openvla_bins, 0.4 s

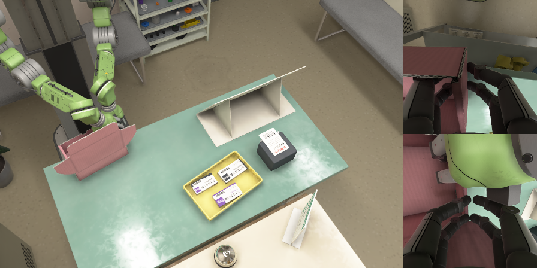R -335 1 1536, 30 34 89, 77 -64 -1, 2, tips 19 -5 146, 18 13 146, -18 7 147, -18 -8 146. L -363 -7 1634, 4 67 74, 83 -44 35, 4, tips 18 0 142, 18 -20 144, -18 -19 144, -18 0 143. Base. Camera 2266, 3 -53 -85

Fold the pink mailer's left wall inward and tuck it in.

128 128 128 128 128 128 0 128 129 128 128 124 128 128 131 128 128 126 128 128 128 128 128 128 128 0 128 128 128 128 128 128 128 128 128 128 128 128 128 128 128
